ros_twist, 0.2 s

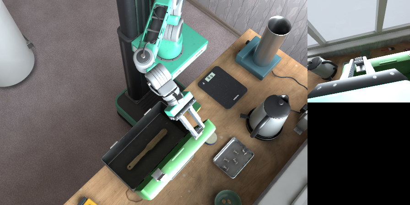R 507 -322 382, 79 2 -62, 3 -100 0, 32. Camera 715 -762 1591, -30 30 -90, 72 70 -1

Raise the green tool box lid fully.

twist: {linear: {x: 0.064, y: 0.001, z: -0.022}, angular: {x: 0.00, y: 0.01, z: -0.01}}
gripper: {position: 0.031}
